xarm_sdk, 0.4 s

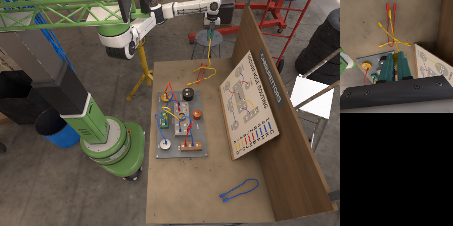R 802 354 319, -4 -17 -99, 100 -6 -3, 12. Base. Camera 591 -746 1125, -5 55 -84, 100 0 -7
arm.set_servo_cartesian([802.0, 354.0, 318.5, -178.5, 9.6, 86.6])
arm.set_gripper_position(106)
base.move(0.0, 0.0, 0.0)

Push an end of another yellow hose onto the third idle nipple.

arm.set_servo_cartesian([792.5, 321.2, 356.6, -177.6, 24.6, 82.3])
arm.set_gripper_position(2)
base.move(0.0, 0.1, 0.0)
